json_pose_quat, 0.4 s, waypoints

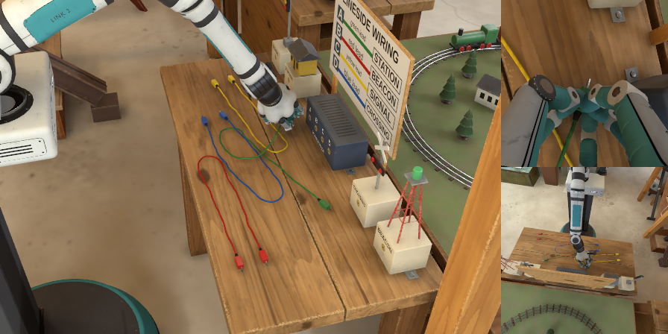R 749 148 34, 45 42 -78, 48 -86 -19, 6, tips 0 -11 141, 4 -2 138, 6 7 140, -3 13 142, -11 -10 142. Base. Camera 293 -1124 997, 20 73 -65, 96 -27 0
{"arm": {"position": [0.749, 0.148, 0.034], "rotation": [0.166, -0.921, -0.207, -0.284], "gripper": 0.006, "thumb": [0.000, -0.011, 0.141], "index": [0.004, -0.002, 0.138], "middle": [0.006, 0.007, 0.140], "ring": [-0.003, 0.013, 0.142], "little": [-0.011, -0.010, 0.142]}, "base": [0.000, 0.000, 0.000]}

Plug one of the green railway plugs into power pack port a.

{"arm": {"position": [0.748, 0.148, 0.063], "rotation": [0.166, -0.921, -0.208, -0.283], "gripper": 0.010, "thumb": [0.000, 0.006, 0.128], "index": [-0.016, 0.005, 0.119], "middle": [-0.010, -0.014, 0.118], "ring": [0.011, -0.014, 0.117], "little": [0.016, 0.007, 0.117]}}
